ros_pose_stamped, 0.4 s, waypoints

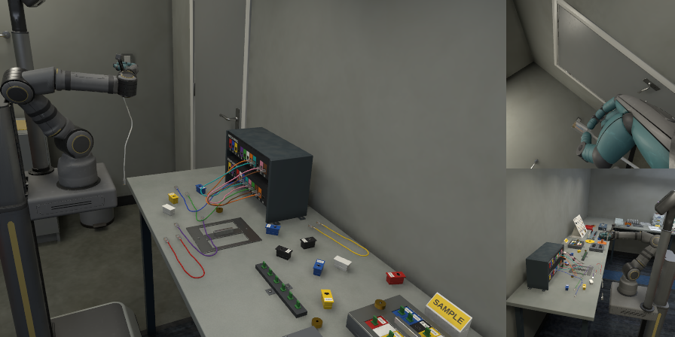R 247 93 511, -43 88 19, 90 44 -2, 2, tips 14 27 91, 15 47 92, 5 38 53. Base. Camera -11 -1476 706, 44 82 -36, 89 -45 5
pose: {position: {x: 0.2473, y: 0.0931, z: 0.5110}, orientation: {x: -0.345, y: -0.536, z: -0.403, w: 0.657}}
gripper: {position: 0.0025}
thumb: {thumb_x: 0.0145, thumb_y: 0.0274, thumb_z: 0.0905}
index: {index_x: 0.0154, index_y: 0.0471, index_z: 0.0918}
middle: {middle_x: 0.0052, middle_y: 0.0378, middle_z: 0.0525}
base: {forward: 0.0000, left: 0.0000, turn_left: 0.000}

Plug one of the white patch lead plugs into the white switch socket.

gripper: {position: 0.0000}
thumb: {thumb_x: 0.0160, thumb_y: 0.0347, thumb_z: 0.0874}
index: {index_x: 0.0164, index_y: 0.0402, index_z: 0.0878}
middle: {middle_x: 0.0052, middle_y: 0.0379, middle_z: 0.0525}
base: {forward: -0.0001, left: 0.0001, turn_left: 0.000}
